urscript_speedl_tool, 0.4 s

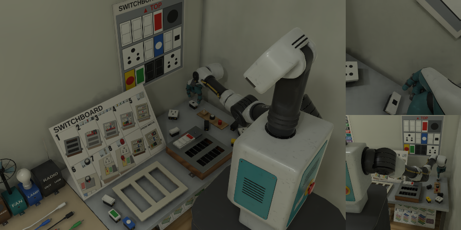R 107 993 1372, 0 100 0, -62 0 78, 35, tips 15 12 125, 15 81 126, 6 43 74, -10 40 66, -21 39 60. Base. Camera 1051, 0 63 78, 100 0 0

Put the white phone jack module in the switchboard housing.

speedl(in_tool([0.005, 0.001, 0.043, 0.00, 0.00, -0.02]), a=5)
rq_move(162)
set_thumb([0.000, 0.000, 0.000])
set_index([0.000, 0.000, 0.000])
set_middle([0.000, 0.000, 0.000])
set_ring([0.000, 0.000, 0.000])
set_little([0.000, 0.000, 0.000])
set_base([0.000, 0.000, 0.000])
